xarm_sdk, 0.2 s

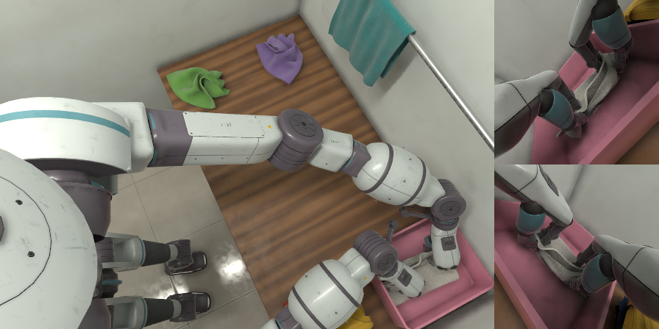R 755 -96 41, 11 -4 -99, 68 -73 11, 2, tips 20 43 154, 35 65 155, 6 67 156. L 883 -43 41, 22 -8 -97, -7 99 -9, 2, tips 30 -39 154, 30 -64 155, 5 -59 153. Base. Camera 310 -57 1148, 4 33 -94, 99 -13 0
right.set_servo_cartesian([754.6, -95.8, 41.4, 173.8, -3.2, 43.1])
right.set_gripper_position(16)
right.move_thumb(19.7, 43.1, 153.6)
right.move_index(35.3, 64.5, 154.9)
right.move_middle(6.1, 66.9, 155.9)
left.set_servo_cartesian([882.8, -42.9, 40.6, -174.4, 12.0, -174.7])
left.set_gripper_position(13)
left.move_thumb(29.7, -39.5, 154.3)
left.move_index(29.8, -64.2, 155.4)
left.move_middle(5.5, -59.3, 153.4)
base.move(0.0, 0.0, 0.0)

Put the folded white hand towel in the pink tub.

right.set_servo_cartesian([753.9, -96.1, 39.6, 174.0, -3.1, 43.3])
right.set_gripper_position(0)
right.move_thumb(25.3, 77.6, 139.7)
right.move_index(28.3, 44.0, 145.2)
right.move_middle(6.8, 53.3, 149.1)
left.set_servo_cartesian([882.6, -43.5, 37.9, -174.5, 12.1, -174.6])
left.set_gripper_position(0)
left.move_thumb(25.6, -75.9, 140.1)
left.move_index(28.3, -40.5, 144.6)
left.move_middle(6.8, -51.5, 148.3)
base.move(-0.1, -0.1, 0.0)
